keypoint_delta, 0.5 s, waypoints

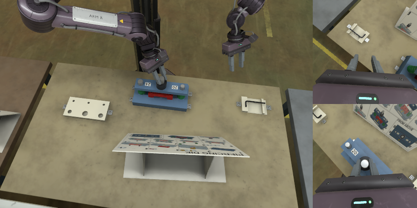R 18 750 514, 32 88 -35, -74 0 -67, 24. L 354 749 582, 22 86 -45, -90 0 -43, 40. Base. Camera 902, 0 89 47, 100 1 0

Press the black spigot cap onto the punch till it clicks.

R499508502483499482519499514 L500500500501500500500500501 B500500500
